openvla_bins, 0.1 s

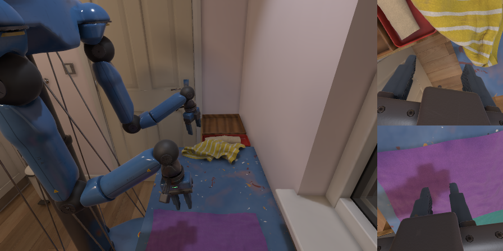R -16 269 675, 22 86 46, 97 -16 -16, 30. L 34 18 1132, 18 82 54, -59 53 -61, 73. Base. Camera 1504, -5 -87 -48

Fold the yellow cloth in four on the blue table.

128 128 128 128 128 128 81 127 131 122 131 137 135 189 128 128 128
